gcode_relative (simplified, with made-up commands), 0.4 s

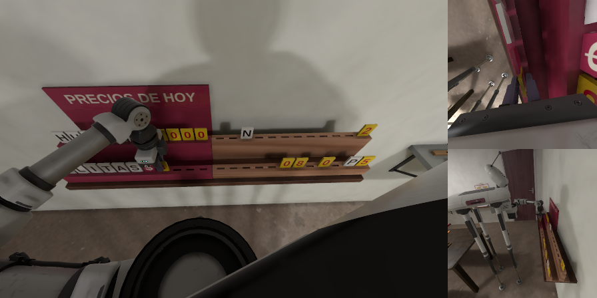R 608 49 937, 0 0 -100, 93 -37 0, 16. Base. Head -23 52. Camera 239 -29 1426, 56 -24 -79, -39 -92 0

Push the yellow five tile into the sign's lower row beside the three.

G91 G1 X-0.2 Y-0.4 Z5.6 A0.0 B0.0 C0.0 S26.1
